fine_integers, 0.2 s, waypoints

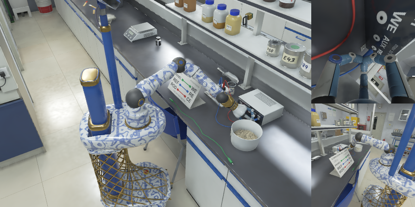R 766 -27 866, 75 -28 -60, 54 -27 80, 0, tips 0 -8 133, 5 3 130, -7 7 134. Base. Camera 118 -1221 2022, 3 78 -62, 100 -8 -5
76612,-2695,86555,19406,12482,6900,49,0,-829,13344,549,341,12994,-717,695,13400,0,0,0

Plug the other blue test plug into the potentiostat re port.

77089,-2516,86331,19397,12484,6902,0,0,172,12620,-242,-154,12396,498,-294,12289,-1,7,1
